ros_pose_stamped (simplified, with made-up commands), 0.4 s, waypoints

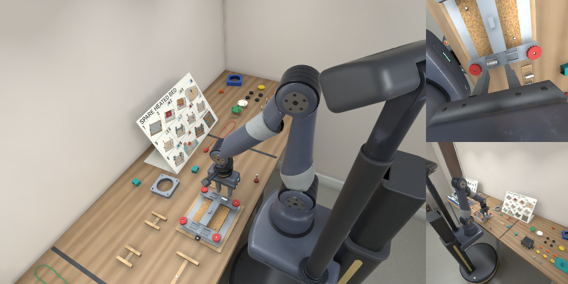R 315 35 901, 0 0 -100, 100 0 0, 37. Base. Camera 13 554 1753, 39 -60 -70, -87 -49 -6
pose: {position: {x: 0.3149, y: 0.0354, z: 0.9014}, orientation: {x: 0.706, y: 0.709, z: -0.001, w: 0.000}}
gripper: {position: 0.0366}
base: {forward: 0.0000, left: 0.0000, turn_left: 0.000}

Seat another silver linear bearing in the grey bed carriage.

pose: {position: {x: 0.3855, y: -0.1026, z: 0.9068}, orientation: {x: 0.701, y: 0.713, z: 0.002, w: 0.004}}
